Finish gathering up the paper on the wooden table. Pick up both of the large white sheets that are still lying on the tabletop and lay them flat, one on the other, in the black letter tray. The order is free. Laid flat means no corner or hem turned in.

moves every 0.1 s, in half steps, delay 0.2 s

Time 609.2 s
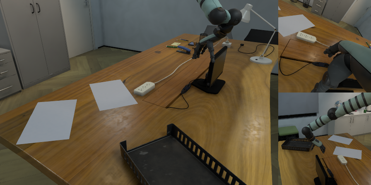C527 R586583514495599486441509580096t515488623i526605624m505606625r484606622l460602603e572492546

hold
Rt500499500i500502499
Rt500492497i501510495m500506497r500503499l500501500
Rt500483491i502518489m500511493r499511494l499506496
Rt500479488i503525482m500518487r498520487l497513490
Rt500482487i502518484m500518486r498521484l495520482
Rr499512489
Ri501504495m500509492r499506494
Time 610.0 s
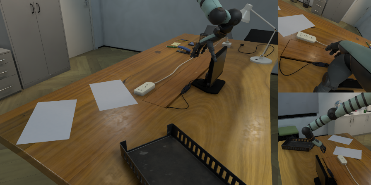C527 R586583514495599486441509580096t515472615i528622615m505617618r483617616l459606600e572492546

Ri500502498r500504496
Rl499503496
Rl499503496 B501497497
Rr500501499l499503496 B502490489
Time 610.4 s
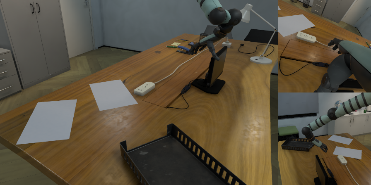C527 R586583514495599486441509580096t515463608i529632604m505632606r481631604l456621587e572492546

Rl499503496 B503479478
B505469468
B506460458
Rl500501499 B507452450
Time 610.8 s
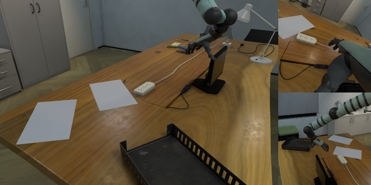C527 R579583515495599486444509582096t515463608i529632604m505633605r481633602l455624584e566492546

B508445443
B508440438
B508437434
B508435432
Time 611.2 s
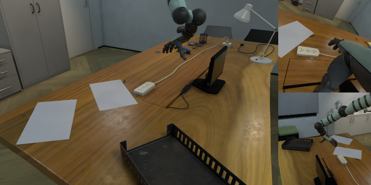C527 R543583519493599487457509590096t515463608i529632604m505633605r481633602l455625582e535492553

B508435432
B508436433
B508440437
Rt500499499 B507445442
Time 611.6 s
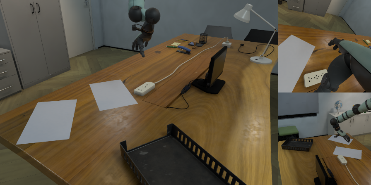C527 R495583535490599489476509597096t515463608i529632604m505633605r481633602l455625582e495492569

B506451449
B506458456
B505467465
B504477475
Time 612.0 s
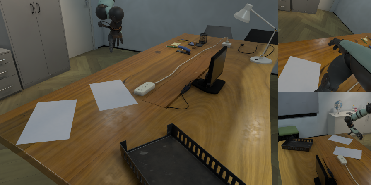C527 R458583556488599491494509599096t515463607i529632604m505633605r481633602l455625582e464492590

B502487486
hold
hold
hold
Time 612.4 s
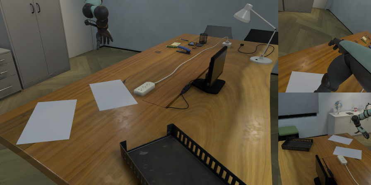C527 R442583568488599492502509600096t515463607i529632604m505633605r481633602l455625582e451492601

hold
hold
R500508498496508500500t500501500i500497503m500498503r500497503l501497504
R500518496490518501500t500504503i499494506m500494506r501494506l501494507
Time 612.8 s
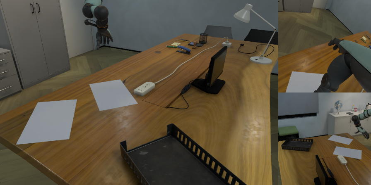C527 R443583568488599491502509600096t515463607i529632604m505633605r481633602l455625582e451492601

R500526496486526501500t500507506i499491508m500491508r501491508l502492509
R501528492484532501500t500509509i499489509m500489509r501490509l502492509
R504528494484534501500t500510507r501494504l501495505
R504528494484534501500t500508505i500495503m500497502r501494504l501496504
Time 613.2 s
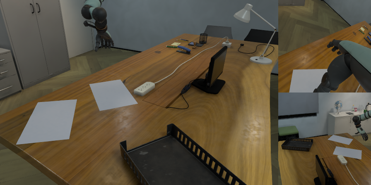C527 R443587566485598486517517597096t515468611i528625611m505626612r482626609l457618590e450496604

R502526494484534501500t500498499i500499501m500499501r500498501l500499501
R502524496484532499500t500501500i500497502m500497502r500497503l500499501
R502524496486532499500
R502522498486534499500t500503501
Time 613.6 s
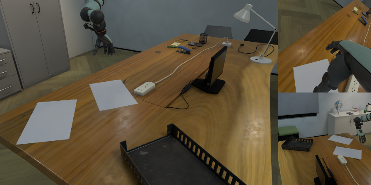C527 R443593565479596479542528586096t515474617i527619616m505620617r483619613l458613595e450503610

R504520496486536497500
R504520498488534495500
R504516498488534495500t500505502i500496502m500497501
R504516498488534495500t500500499i500501500m500500501
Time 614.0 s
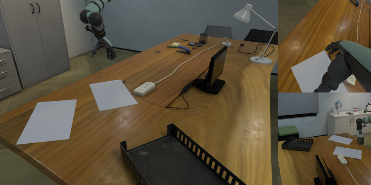C527 R444598564474594476563535569096t515477618i527616618m505617618r483618615l458612596e450510617

R506514498488534495500t500504502i500499501m500499501
R506512500488534495500t500497498i500502499m500501499
R504512500487534493500t500498499m500501499
R506510500489534491500
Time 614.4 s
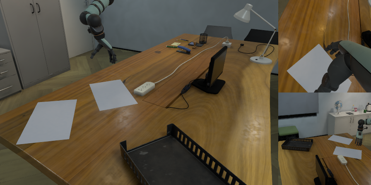C527 R445601563471592475580538546096t515479619i527615618m505616619r483618615l458612596e450516624

R506508500489534491500
R506506498489534491500
R506506500491534489500
R504504500491534489500
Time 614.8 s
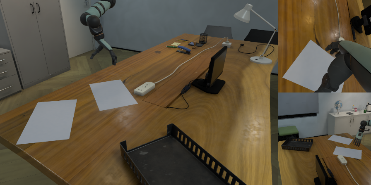C527 R446603563470592475592535520096t515477617i527616618m505617618r483618615l458612596e451521632

R504504502491534489500
R506504500491534487500
R504500500493532487500
R504500500493532487500
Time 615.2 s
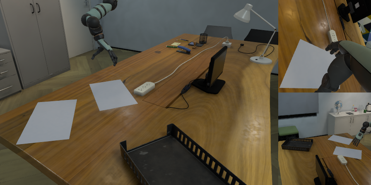C527 R447604563472593477596527492096t515477617i527616618m505618618r483618615l458612596e453525639

R506500500493532485500
R504498502493532485500
R502496500493532485500
R504498500493532483500
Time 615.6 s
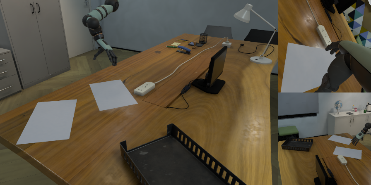C527 R448604563477595478593515467096t515477617i527616618m505618618r483618615l458612596e455528645

R504496500492532481500
R502494500492532481500
R502494500492530481500
R500494500494530480500
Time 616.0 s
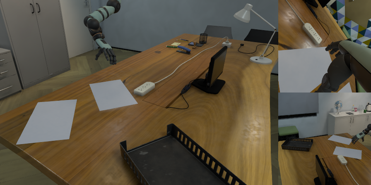C527 R449603563485596478583500444096t515477617i527616618m505618618r483618615l458612596e458531651

R500494500494530478500
R500494500494530478500
R498494502494528478500
R498492500492528479500
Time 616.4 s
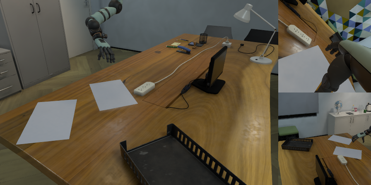C527 R450602563495597476566485427096t515477617i527616618m505618618r483618615l458612596e460533657

R496492500494528476500
R496494502494526476500
R496494502494522480500
R498496502497518486500
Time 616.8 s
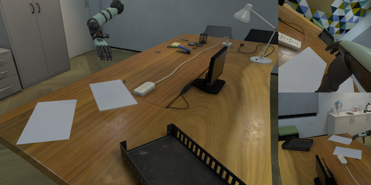C527 R449600563506596471545472415096t515477617i527616618m505618618r483618615l458612596e463534662

R498498500497510492500
hold
R500500500500500500500
hold
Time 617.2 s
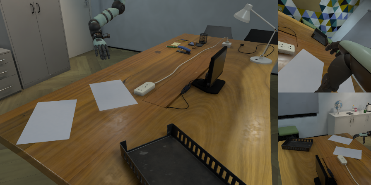C527 R449599563512594468533466412096t515477617i527616618m505618618r483618615l458612596e465535664

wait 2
R500504500
R500514500e500514500
R500530500e500532500
R500544500e500542500
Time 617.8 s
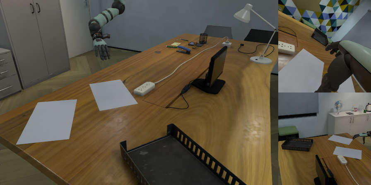C527 R449600563512594468533466412096t515477617i527616618m505618618r483618615l458612596e465535664

R500552500e498542498
R500548500e498540498
R500540500e500540500
R500538498e500540500
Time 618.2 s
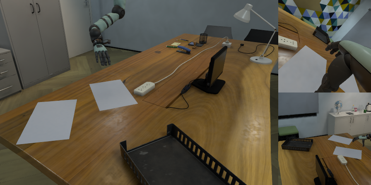C527 R449610563512594468533466412096t515477617i527616618m505618618r483618615l458612596e465543664

R500540500e500540500
R500538500e500540500
R500536500e500540502
R500530500e502540502
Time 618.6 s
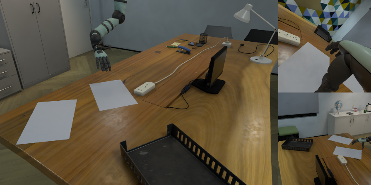C527 R449619563512594468533466412096t515477617i527616618m505618618r483618615l458612596e464552664

R500516500e502530504
hold
R500500500
hold
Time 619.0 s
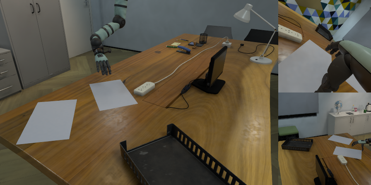C527 R449624563512594468533466412096t515477617i527616618m505618618r483618615l458612596e465560664

hold
R503514492508500503500
R509526481517500507500
R512536473521500508500
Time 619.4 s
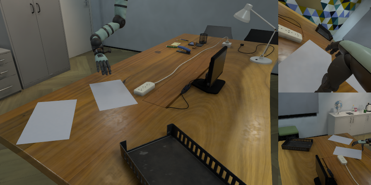C527 R449624563511594469533467412096t515477617i527616618m505618618r483618615l458612596e465560665

R512544473525502508500
R512542475525502508500
R510540479521500508500
R507538487517500509500
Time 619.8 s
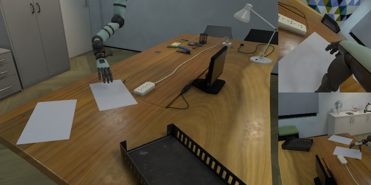C527 R452633558506599485534484407096t515477617i527616618m505618618r483618615l458612596e463559658

R503534492513500507500
R502528496508500503500
R500522496504500502500
R500518498
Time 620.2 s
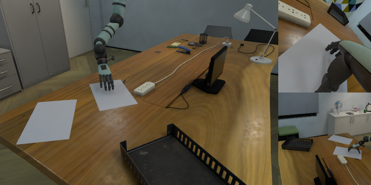C527 R453641556501600498534497406096t515477617i527616618m505618618r483618615l458612596e462557650

R500516500
R500514504
R502514506
Rt498501500m500500501
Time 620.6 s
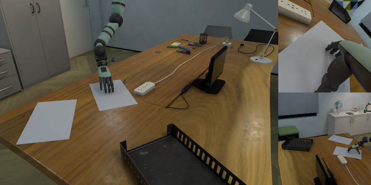C527 R452644555500600499534499406096t516476617i527616618m505618618r483618615l458612596e461555647

hold
Rt498503501i500499501r500497502l500498501
R502510504t499501500m500499501r500496502l501497502
R502508504t499508503i500497501r501495503l501496503
Rt499515505i500493502m500496501
R502506504t499521506i500491503m500494501
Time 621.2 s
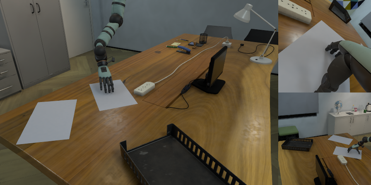C527 R452644555500600499534500406096t516476617i527616618m505618618r483615617l459610598e461556647

Rm500494502
Rr500499500
R502508504t501516505i500496502l500499501
R502508504r500499501
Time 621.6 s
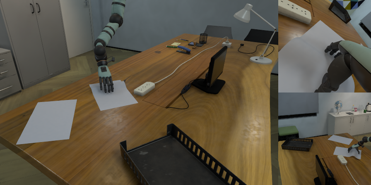C527 R452643555500600500534500406096t514483619i526609620m505613619r483612619l459607600e461556647

R504506504t501514504i500496502m500498501r500499501l500498501
R504506504t501515503m500498501r500498501l501498501
R504506504t501514503i500496502m500497502r500497501l500498501
R502506504t501513502i500496501l500498501
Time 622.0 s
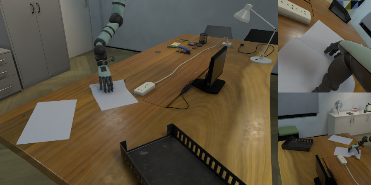C527 R452643555500600500534500406096t514488622i526606622m505611620r483611619l459606601e461556648

R502506504t501512502i500496501m500498501r500498501
R504504504t501516504i500492503m500494503r500496502l501497502
Rt501516504m500494503r501494501l501496503
Ri500495503
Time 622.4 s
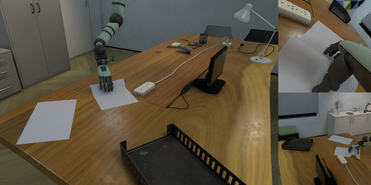C527 R452642555500600500534500406096t514494623i526602624m505609622r484608620l460603602e461556648

R502506504496500502500t501515503i500495502m500495502r500495500l501496502
R504506504494500504500t502518501i499491501m500491501r500495500l501496502
R504506504494500506500r501493500l501495503
R504506504495500508500t502514500i500494500
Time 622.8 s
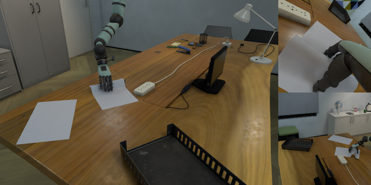C527 R452641555499600499534500406083t514501626i525597627m505602625r484602621l461599605e462556649

R504504504495500508500t501510499i500496500m500498500r500496500l501496502
R504502504494500506500t501509499i500496500m500497500r500497500l501498501
R502500504494500506500t501508498i500496499r500497500l500498501
R502498504495500508500t501507498i500494499m500495499r500495500l501496501
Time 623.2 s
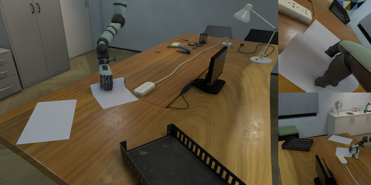C527 R453641555492600497534500406063t514513626i524589627m505594626r485595621l462592608e465558652

R502494502495500508500t501513496i499487497m500488498r501492500l501493501
R502490500497500508500t501512497i499488498m500487499r501490500l502492501
R502490500497500508500t501512497i499488498m500487499r501489500l502491500
R502490500497500508500t500509498i499491499m500490500r501489500l502490500
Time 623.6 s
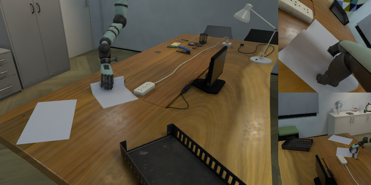C527 R453640555486599493534498406044t516524624i523580626m505587625r485589621l463587609e467559655

R502490502497500508500t500508498i499492499m500492499r501489500l502490500
R500486500497500508500t500506498i499493499m500493499r501489500l502490500
R500484500t500505499i500494499m500494500r501491500l502492500
R500484500m500495500l501494500
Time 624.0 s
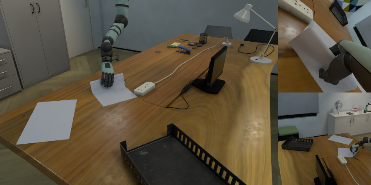C527 R453638555480598491534498406017t516538621i522567624m505572624r487575622l466575609e470560659

R500480500t500504500i500496500m500496500r500496500l501496500
R500476498t500502500m500497500r500496500l501496500
R504464494492500499500t500498501i500499500r500496500
R505452488486500495500t499495502i500501501r500496500l501497500
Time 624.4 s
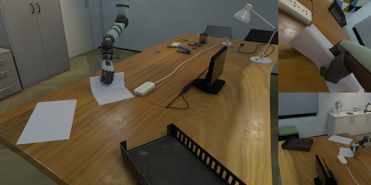C527 R453634555478597490534498406006t516542620i522561623m505566624r488566622l468566609e471560661

R507436483479500492500t499494503i500502501m500500501l501497500
R506418477475500490500t499494502i500502501
R508410475475500490500t500495502r500498500
R510406471475500490500t500497501l500499500
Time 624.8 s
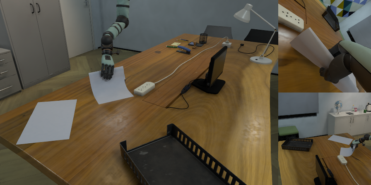C527 R454623552481596480534488407009t516539622i522561624m505564624r488561622l469562609e471561664

R512404471477500492500t500498501i500501501l500499500
R512404471479500492500t500498500
R512404471481500491500
R508406475485500493500t500499500r500499500l500499500
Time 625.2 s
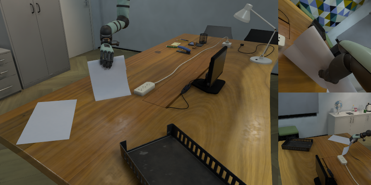C527 R456602546488592463532469411014t515534624i522562625m505564625r488559622l469560609e472561666

R508412479490500497500
R505420484492500499500
R505438488494498498500
R501458492
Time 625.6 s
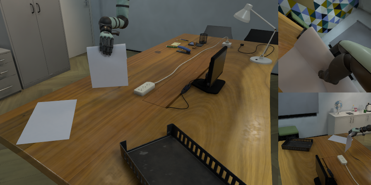C527 R459581540491588453531457415016t515532624i522563625m505564625r488558622l469559609e470560663

R502478496500500498500
hold
hold
hold
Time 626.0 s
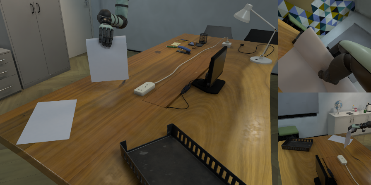C527 R459571538493586450531455416016t515532624i522563625m505564625r488558622l469559609e469560659

hold
hold
hold
hold
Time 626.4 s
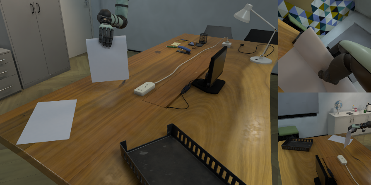C527 R459571538493587450531455416016t515532624i522563625m505564625r488558622l469559609e469560659

B500501500
B500504500
B499510501
B499516502
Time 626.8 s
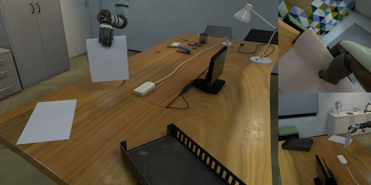C527 R459571538493587450531455416016t515532624i522563625m505564625r488558622l469559609e469560659

B499523502
B499530502
B499536503
B499542503
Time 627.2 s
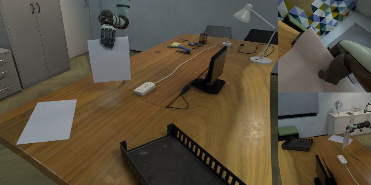C527 R463571531493587450531455416016t515532624i522563625m505564625r488558622l469559609e472560653

B498547503
B498552504
B498556505
B498560505
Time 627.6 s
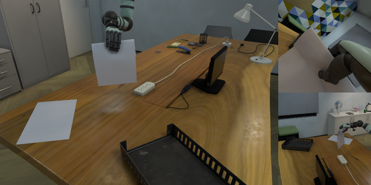C527 R473571513494586450532454417016t515532624i522563625m505564625r488558622l469559609e479560637

B497564505
B497567505
B497568505
B497569505
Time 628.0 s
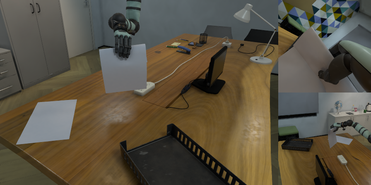C527 R487571487494586450533454417016t515532624i522563625m505564625r488558622l469559609e491560612

B497571506
B497571506
B498570505
B498569505
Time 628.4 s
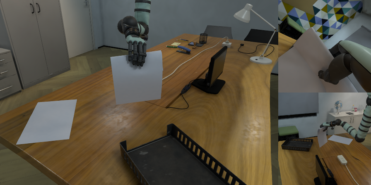C527 R503571459495586450535455418016t515532624i522563625m505564625r488558622l469559609e505560584

B497568505
B497565505
B498562505
B498558505
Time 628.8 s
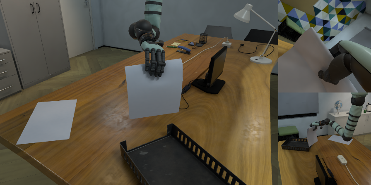C527 R519571432496586450536454418016t515532624i522563625m505564625r488558622l469559609e519560557

B498554504
B498550504
B498545504
B498539503
